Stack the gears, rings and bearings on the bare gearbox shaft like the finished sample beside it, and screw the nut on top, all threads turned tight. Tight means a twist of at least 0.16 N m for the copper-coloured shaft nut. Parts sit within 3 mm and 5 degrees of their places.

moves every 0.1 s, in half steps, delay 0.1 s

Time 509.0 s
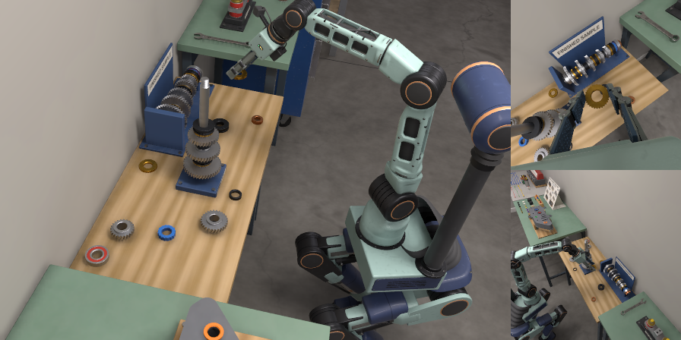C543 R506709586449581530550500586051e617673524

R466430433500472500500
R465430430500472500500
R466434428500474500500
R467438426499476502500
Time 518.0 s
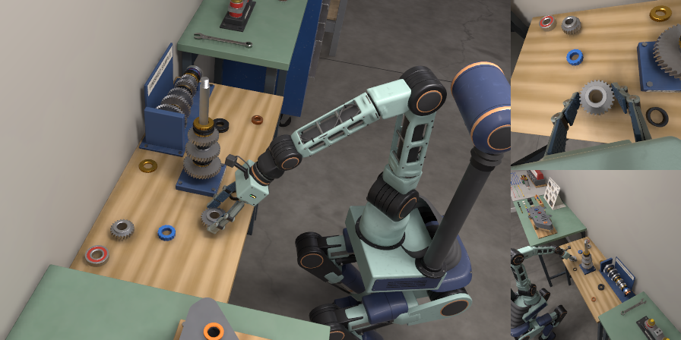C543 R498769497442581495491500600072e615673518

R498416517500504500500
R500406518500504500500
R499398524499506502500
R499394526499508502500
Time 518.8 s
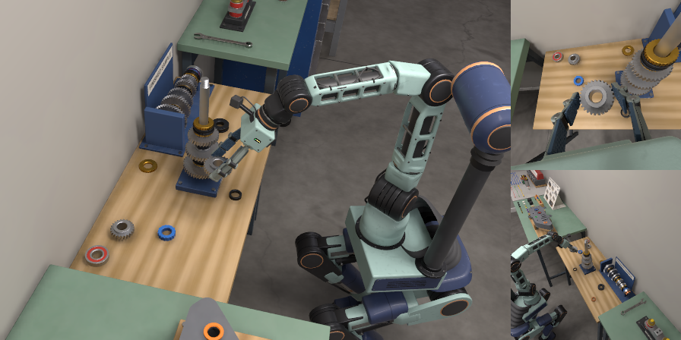C543 R498728506441581500500500600072e624673528

R497394530499510502500
R496398531502510501500
R492396534502508501500
R492398536499508502500
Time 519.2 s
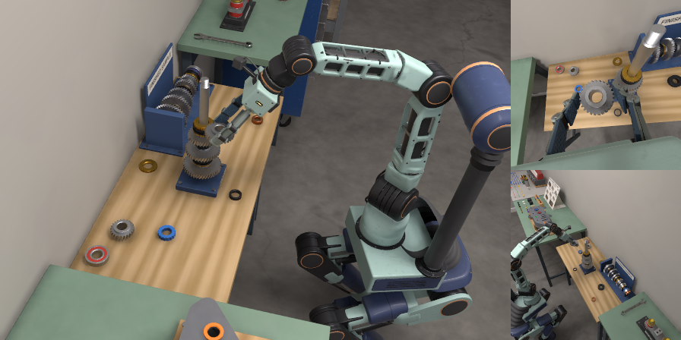C543 R497702514442581504507500600072e621673525

R487402545499508502500
R484408552501508503500
R474426563501508503500
R466450570501506503500
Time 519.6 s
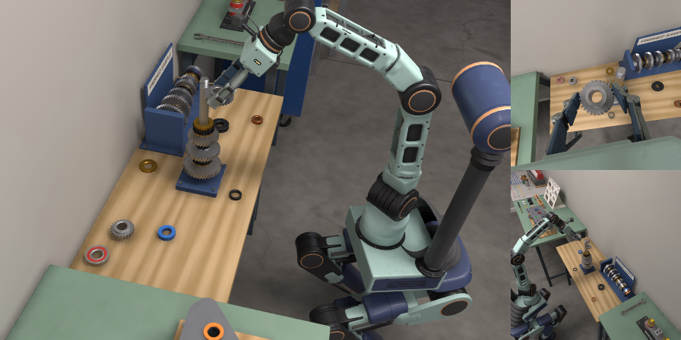C543 R494683525442581507513501599072e609673516

R463474567502504501500
R468490558
R475500543e464512496
R486504529501502503500e486506498
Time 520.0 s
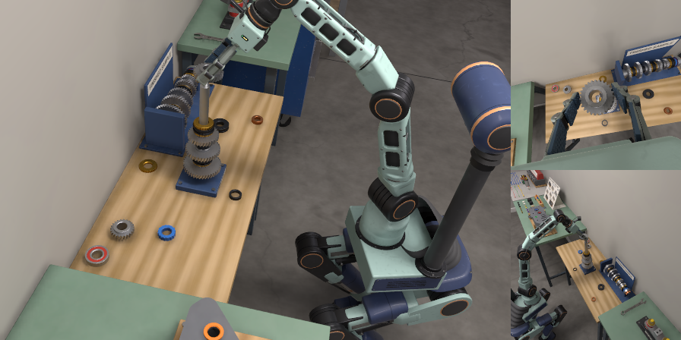C543 R487681537442581508515500599072e597676514

R494500513
hold
hold
hold
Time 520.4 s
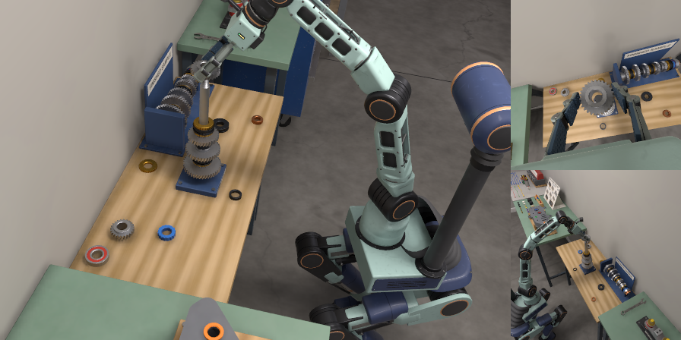C543 R486681540442581509515500599072e595677514

hold
R502508501
R500520500
R500524500
R502522501
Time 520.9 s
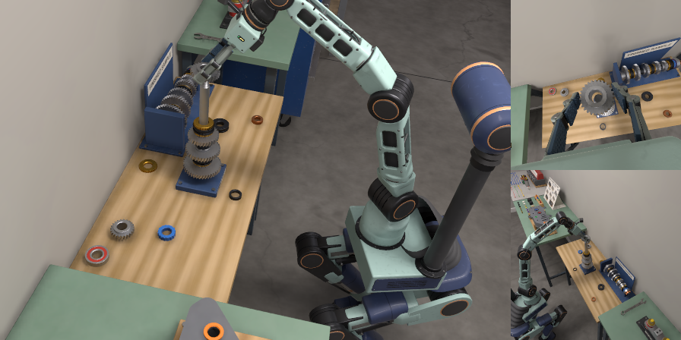C543 R486684540442581509515500599072e597676514

R502520501
R503520499
R503522499
R502522501
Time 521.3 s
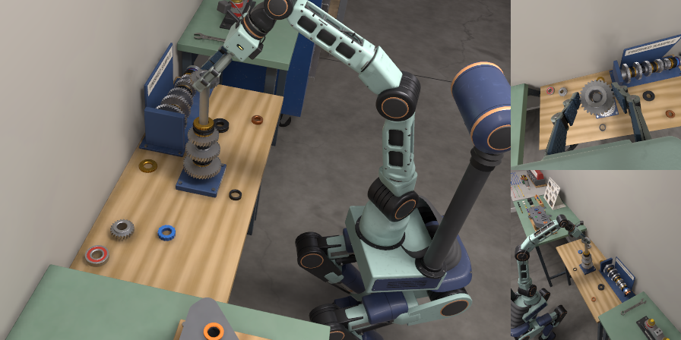C543 R486689540442581509515500599072e601675514

R500530500
R501536498
R502546501
R502558501
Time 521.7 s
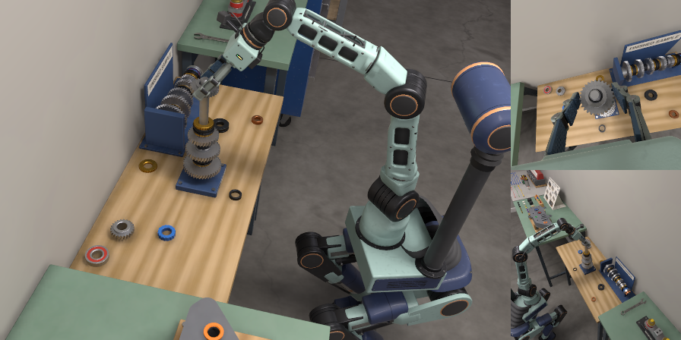C543 R486697540441580509515500599072e607674516

R502566501
R501568498
R501558498
R503548499
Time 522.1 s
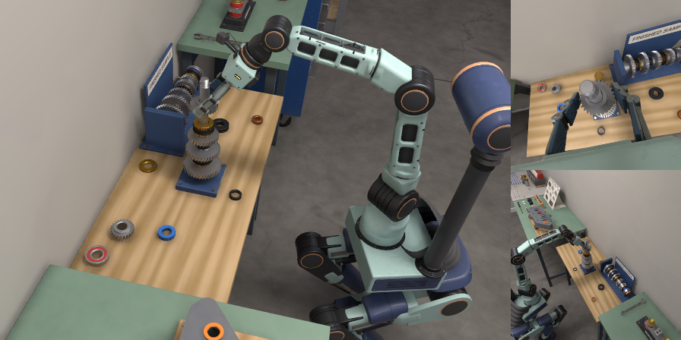C543 R486710540441580509515500599072e611673519

R503534499
R502522501
R502510501
hold
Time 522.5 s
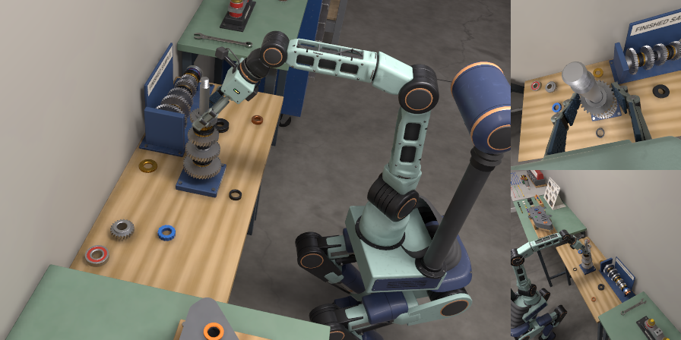C543 R486719540441580509515500599072e613673520

hold
R500504500501500498515
hold
R500502500
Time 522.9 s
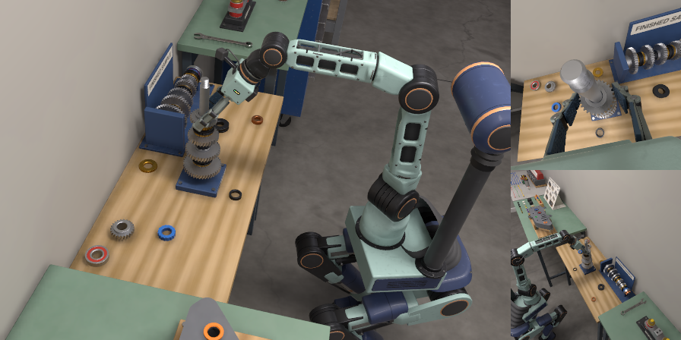C543 R486719540442581509515500599078e613673520

hold
R508502497
R519504493499500502500
R533514491
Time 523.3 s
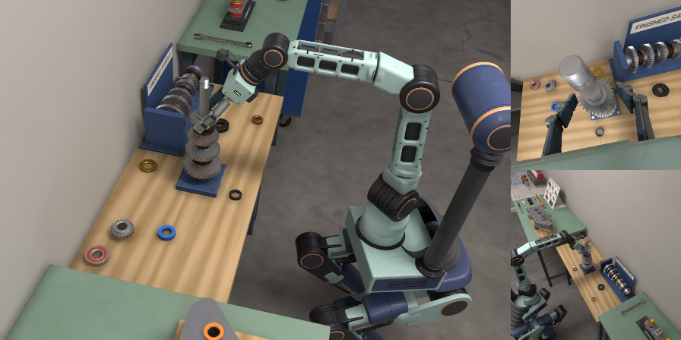C543 R488720539441580509515500599087e616673522

R545532490500498500500
R553552488501496498500
R561566485501494498500e563508553
R564578482500492500466
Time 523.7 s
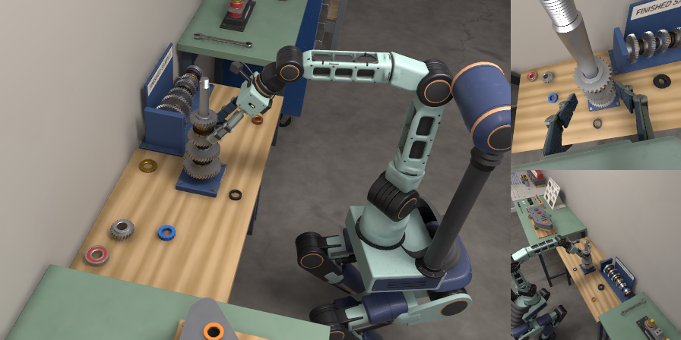C543 R499730537441580508513499599087e628674531

R558582477498492499500
R550586471499494497500
R534584465499494497500
R523578467
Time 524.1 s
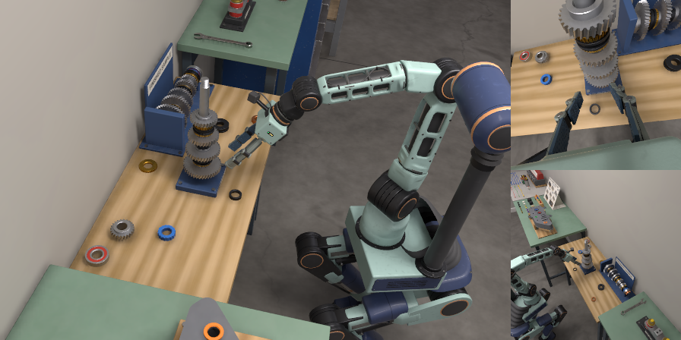C543 R509746531440580505508500600056e636675536

R515568469499496497500
R509550478
R504536487500498500500
R501524494
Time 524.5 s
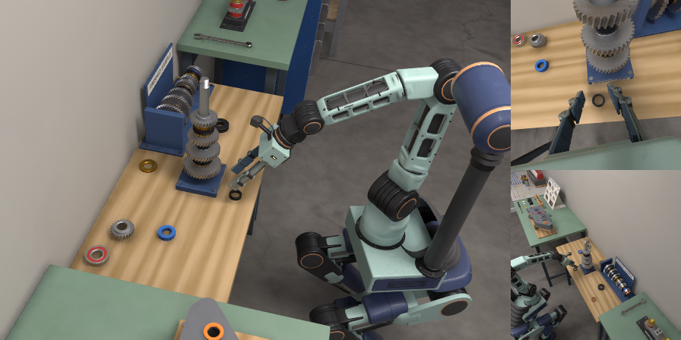C543 R511760525441581504506500600053e635675534

R501510498
hold
hold
hold
R500518500
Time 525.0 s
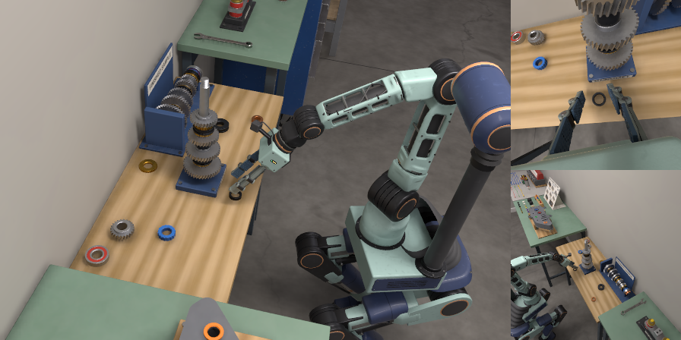C543 R512762525441581503506500600053e635674533

R500536500
R500542500
R500536500
R502528501
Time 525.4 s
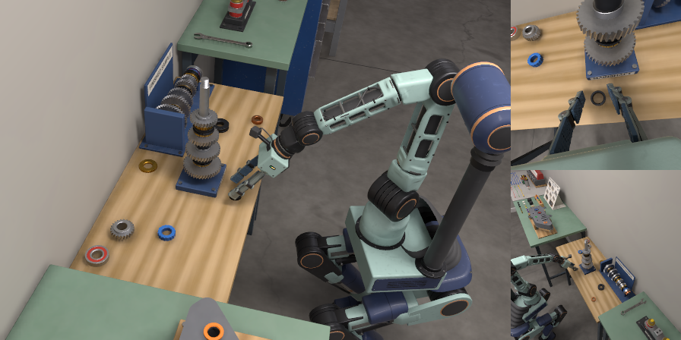C543 R511768525441581503506500600053e632674531

R500518500
R500508500
hold
hold
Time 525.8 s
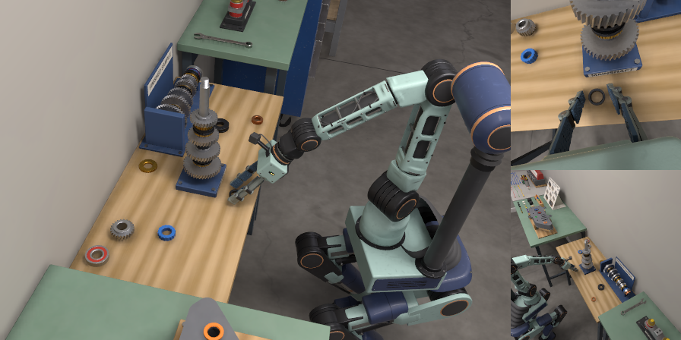C543 R511773525441581503506500600053e629673530

R500500500500500500474
hold
hold
hold
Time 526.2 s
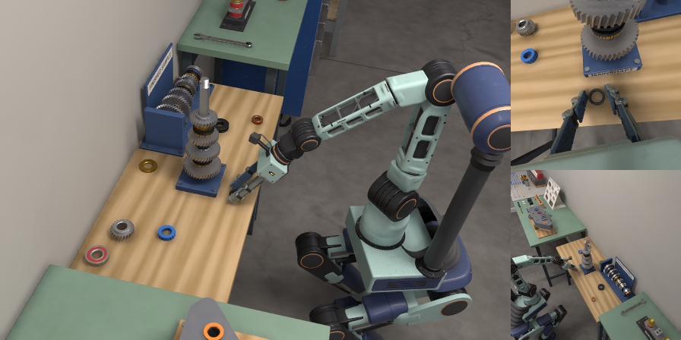C543 R511772525441581503506500600037e630673530

hold
hold
R500494500
R500480500
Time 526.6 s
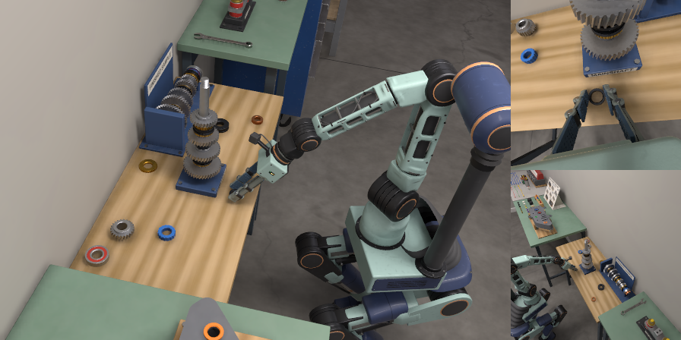C543 R512772525441581504506500600035e630673530

R497462501
R495446502500502500500
R492428503e522506524
R489410504500502500500
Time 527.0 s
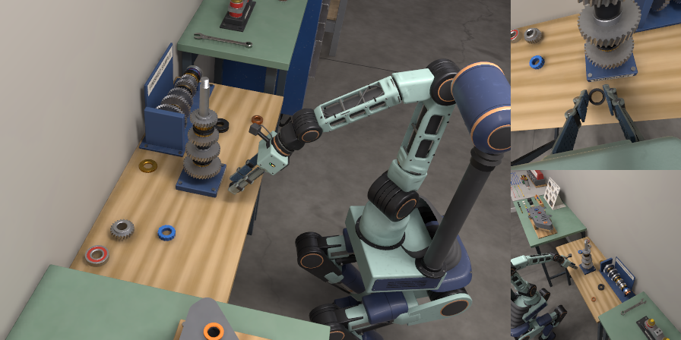C543 R511760525441581504507500600035e634674533

R488400506500502500500
R487396505500504500500
R486394506500504500500
R484394506500504500500
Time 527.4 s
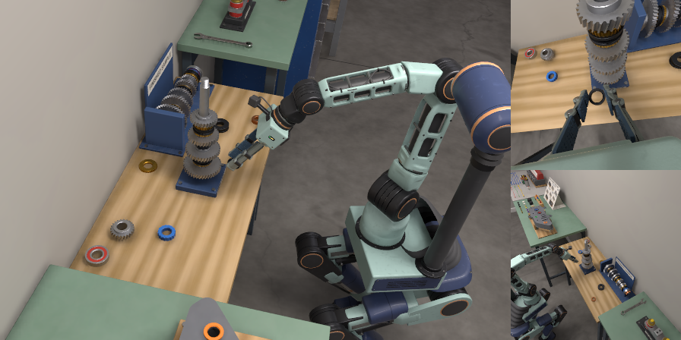C543 R508738527441581505509500600035e636675535

R484392506
R484396506500504500500
R480394508
R480392510501504503500
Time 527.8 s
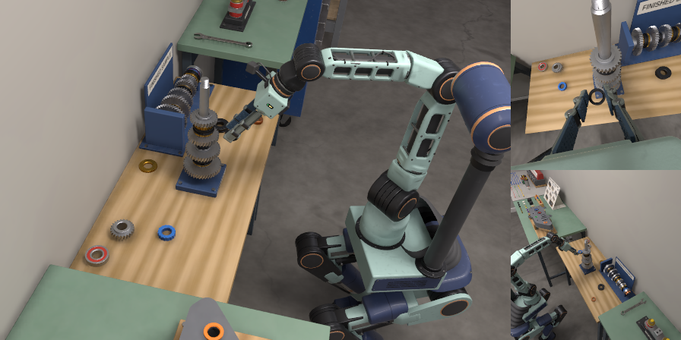C543 R505717528442581506511500599035e633674533

R477394511501504503500
R473394514502504501500
R467402518500504500500
R461408526499504502500
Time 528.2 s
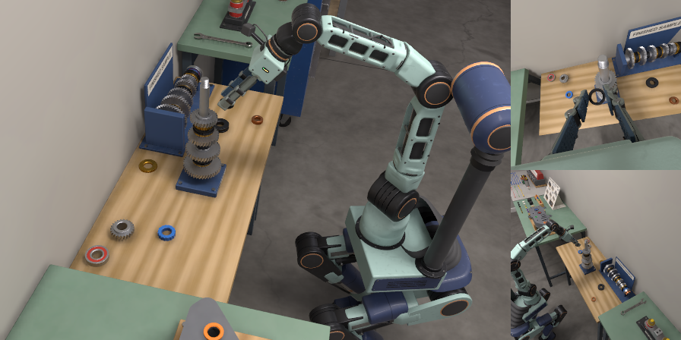C543 R500693530442581508513500599035e623673526

R454430531
R448464535502502501500
R450486534
R462500528501502503500
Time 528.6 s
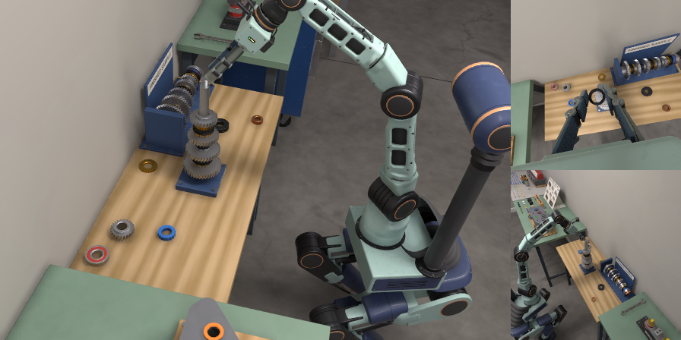C543 R490681537443581509515500599035e603674515

R478504518
hold
hold
hold
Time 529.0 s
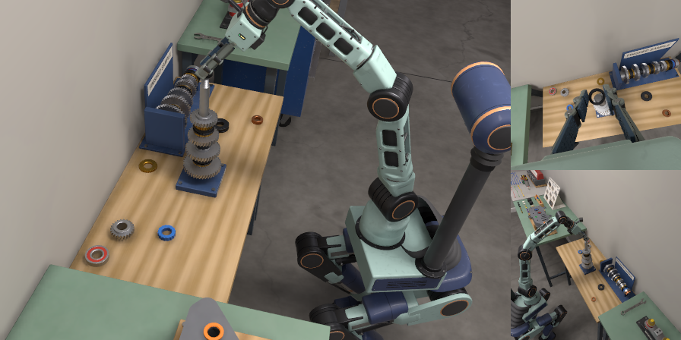C543 R486682540442581509516500599035e596676515

R500510500
R500520500
R499522502
R500524500
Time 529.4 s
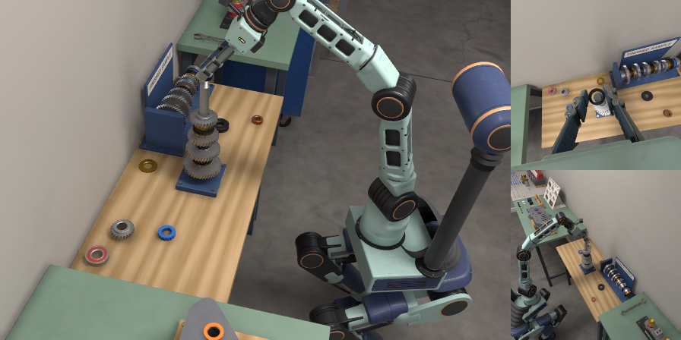C543 R486684540442581509516500599035e598676515

R500524500
R500522500
R500524500
R502526501
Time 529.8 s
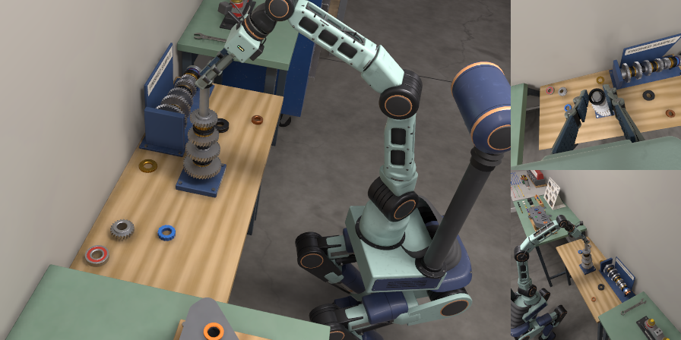C543 R486689540441581509516500599035e602675515

R500532500
R500540500
R500552500
R502560501
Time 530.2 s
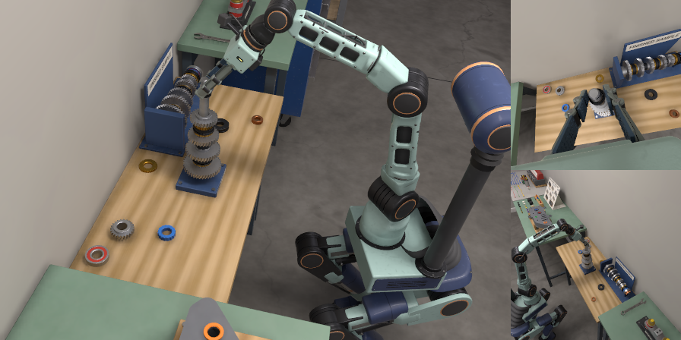C543 R486698540442581509516500599035e607674517

R500560500
R501552498
R501540498
R502526501
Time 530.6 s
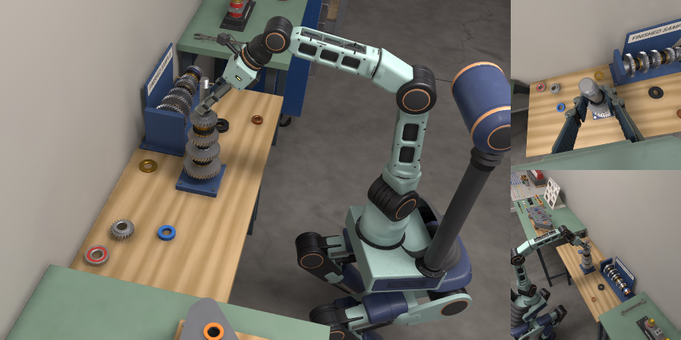C543 R486710540441580509516500599035e612673519

R502514501
R500504500
hold
hold
R500504500501500498516
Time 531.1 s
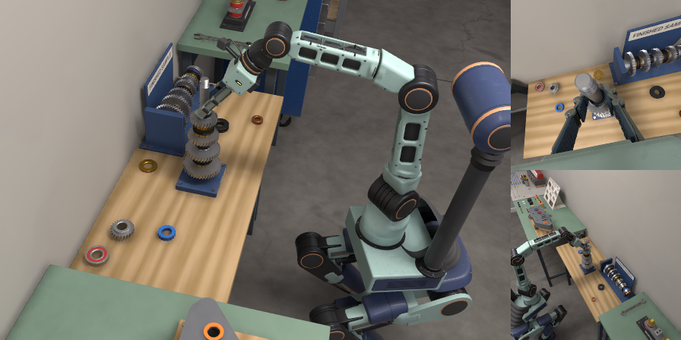C543 R486712540441580509516500599035e613673520

hold
hold
hold
R505494498500500500526
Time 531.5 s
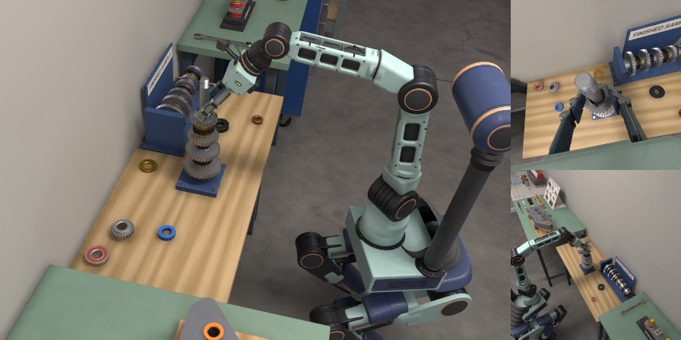C543 R486713540442581510516499599051e613673520

R517484493499500502500
R532484480
R546492464
R552506447e556502545
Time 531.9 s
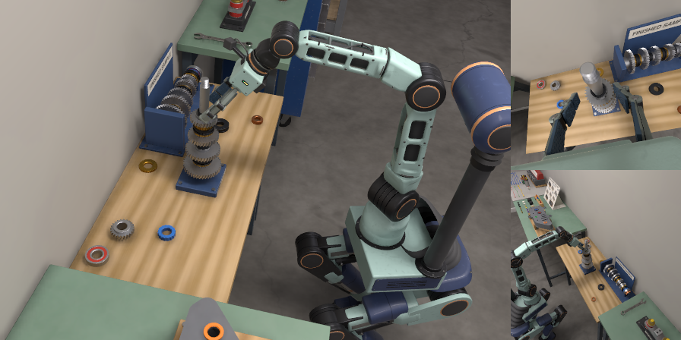C543 R491710537441580509516500599077e617673522

R558520435
R540536426
R504550422
R468560423499494497500
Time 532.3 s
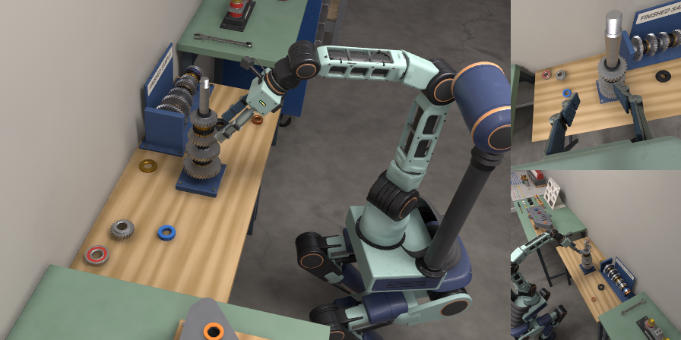C543 R501715522440580510516500599077e628673530

R444560431499488497500
R430556442500484500500
R420552448500480500500
R418550454500476500500
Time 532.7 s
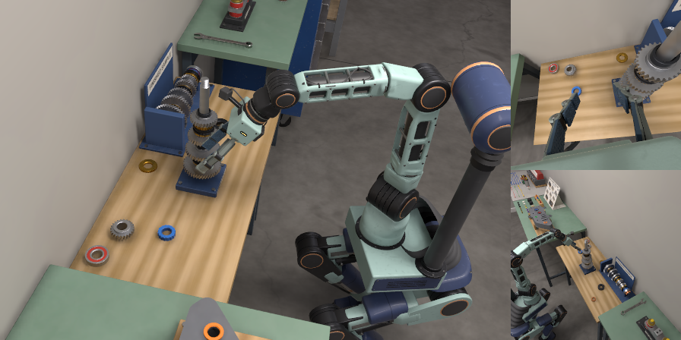C543 R486730506441581503505500600077e614673518

R415548459499476502500
R411548459499474502500
R413548460499474502500
R412548462499474502500e410534461
